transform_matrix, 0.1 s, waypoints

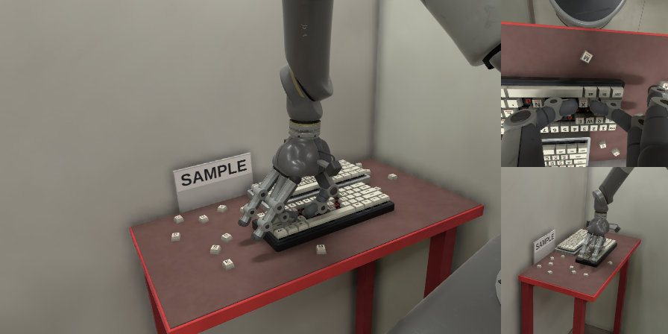R 547 -165 38, 2 8 -100, 22 97 8, 19, tips 0 -23 158, 30 114 166, 0 19 160, -30 114 166. Camera 44 319 443, 75 -55 -38, -61 -79 -8
matrix: -0.976 0.216 0.018 0.547 0.217 0.973 0.080 -0.165 0.000 0.082 -0.997 0.038; gripper: 0.019; thumb: 0.000 -0.023 0.158; index: 0.030 0.114 0.166; middle: 0.000 0.019 0.160; ring: -0.030 0.114 0.166

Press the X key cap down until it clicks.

matrix: -0.976 0.215 0.030 0.547 0.217 0.969 0.122 -0.163 -0.003 0.126 -0.992 0.043; gripper: 0.029; thumb: 0.000 -0.027 0.158; index: 0.030 0.121 0.160; middle: 0.000 0.025 0.160; ring: -0.030 0.123 0.159
